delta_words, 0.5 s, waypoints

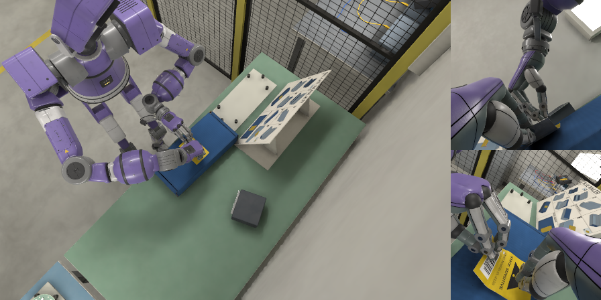R -105 1246 435, 5 100 5, 76 -7 65, 0, tips 14 45 123, 21 50 125, 5 49 124, -13 51 122. L -141 1247 494, 59 60 -54, -45 80 40, 0, tips 14 -40 125, 21 -50 125, 3 -52 125, -13 -48 121. Base. Camera 1349, 2 94 34, 100 -2 0

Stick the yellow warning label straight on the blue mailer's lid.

R right 10 down 23 away 9 tipaway 0t504525487i498483492m500493496r500501500 L right 0 tipaway 0t501487496i500502498m500504498r500499500 B500500500
